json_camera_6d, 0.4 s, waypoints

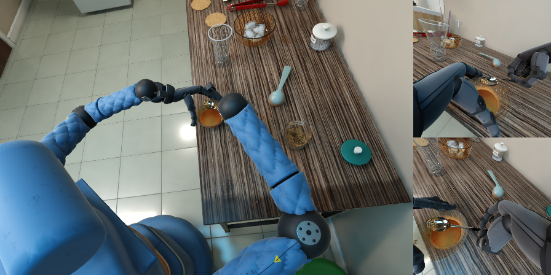R 86 -59 773, -27 36 89, 80 -42 42, 0, tips 18 35 107, 24 52 109, 6 44 65, -13 42 58. L 6 -98 825, 67 69 28, -63 73 -26, 96, tips 18 29 112, 29 -106 124, 6 -105 125, -17 -101 121. Camera 741, -13 -44 -89
{"right": {"position": [0.086, -0.059, 0.773], "rotation": [-0.527, -0.831, 0.177, 0.805, -0.421, 0.419], "gripper": 0.000, "thumb": [0.018, 0.035, 0.107], "index": [0.024, 0.052, 0.109], "middle": [0.006, 0.044, 0.065], "ring": [-0.013, 0.042, 0.058]}, "left": {"position": [0.006, -0.098, 0.825], "rotation": [0.383, 0.005, -0.924, -0.634, 0.728, -0.259], "gripper": 0.096, "thumb": [0.018, 0.029, 0.112], "index": [0.029, -0.106, 0.124], "middle": [0.006, -0.105, 0.125], "ring": [-0.017, -0.101, 0.121]}}

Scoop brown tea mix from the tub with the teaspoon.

{"right": {"position": [0.088, -0.061, 0.769], "rotation": [-0.567, -0.799, 0.201, 0.804, -0.484, 0.344], "gripper": 0.000, "thumb": [0.020, 0.039, 0.105], "index": [0.024, 0.049, 0.107], "middle": [0.006, 0.045, 0.065], "ring": [-0.013, 0.042, 0.058]}, "left": {"position": [0.007, -0.096, 0.828], "rotation": [0.385, 0.005, -0.923, -0.635, 0.727, -0.261], "gripper": 0.096, "thumb": [0.016, 0.024, 0.115], "index": [0.029, -0.102, 0.125], "middle": [0.006, -0.105, 0.125], "ring": [-0.018, -0.101, 0.121]}}
